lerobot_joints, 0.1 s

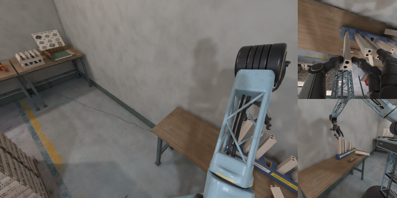R joints 29 44 -27 83 13 70 72, 531 -531 360, -21 9 -97, -62 -78 6, 20, tips 0 -23 176, 30 94 176, 0 21 178, -30 95 176. Torso joints 579. Base. Camera 25 192 1020, 76 -10 -64, -13 -99 0
{"j1.pos": 29.4, "j2.pos": 43.5, "j3.pos": -26.9, "j4.pos": 82.7, "j5.pos": 12.7, "j6.pos": 69.5, "j7.pos": 71.5, "grip.pos": 13, "thumb_x.pos": 0.0, "thumb_y.pos": -23.0, "thumb_z.pos": 175.5, "index_x.pos": 30.3, "index_y.pos": 94.3, "index_z.pos": 176.1, "middle_x.pos": 0.0, "middle_y.pos": 20.6, "middle_z.pos": 177.6, "ring_x.pos": -30.3, "ring_y.pos": 94.8, "ring_z.pos": 176.0, "t1.pos": 578.6, "forward.pos": 0.0, "left.pos": 0.0, "turn_left.pos": 0.0}

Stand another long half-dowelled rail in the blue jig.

{"j1.pos": 29.5, "j2.pos": 44.0, "j3.pos": -26.8, "j4.pos": 83.0, "j5.pos": 12.9, "j6.pos": 68.7, "j7.pos": 71.5, "grip.pos": 4, "thumb_x.pos": 0.0, "thumb_y.pos": -9.3, "thumb_z.pos": 170.6, "index_x.pos": 30.3, "index_y.pos": 94.3, "index_z.pos": 176.0, "middle_x.pos": 0.0, "middle_y.pos": -0.3, "middle_z.pos": 168.8, "ring_x.pos": -30.3, "ring_y.pos": 94.4, "ring_z.pos": 176.2, "t1.pos": 578.7, "forward.pos": 0.0, "left.pos": 0.0, "turn_left.pos": 0.0}
